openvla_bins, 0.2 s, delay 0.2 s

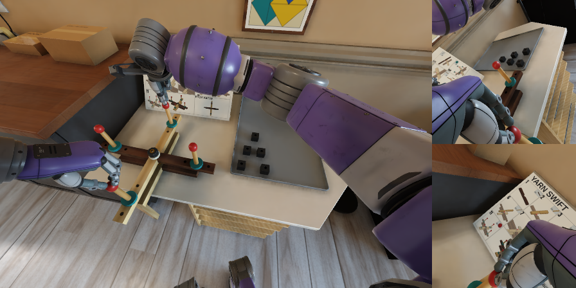R -176 -148 512, 0 60 80, -32 -76 57, 1, tips 15 39 124, 23 54 124, 6 55 122, -10 42 57. L -242 84 338, 0 60 80, -78 50 -37, 5, tips 15 -36 124, 23 -57 126, 6 -56 124, -10 -40 66. Base. Head -18 53. Camera 500, 0 -61 -79

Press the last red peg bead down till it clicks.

128 120 117 128 128 128 1 128 124 129 129 131 129 128 129 129 128 128 128 128 121 118 128 128 128 18 128 128 128 128 128 128 127 133 125 128 128 128 128 128 128 128 128
